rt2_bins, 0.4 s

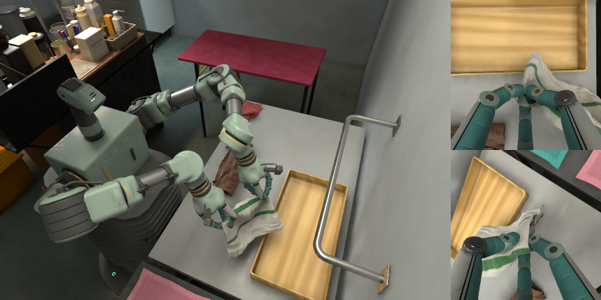R 524 -67 983, 41 -2 -91, -91 -4 -41, 5, tips 0 -18 145, 3 -2 147, -9 2 146. L 595 76 983, 39 -3 -92, 44 -87 21, 4, tips 0 8 146, 8 -6 147, -10 -7 146. Base. Camera 735 -446 1769, -31 61 -73, 91 41 -4

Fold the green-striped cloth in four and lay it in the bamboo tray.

0 164 128 129 112 106 158 242 128 128 128 128 128 128 128 128 128 142 138 129 113 108 161 255 128 128 128 128 128 128 128 128 128 128 128 128
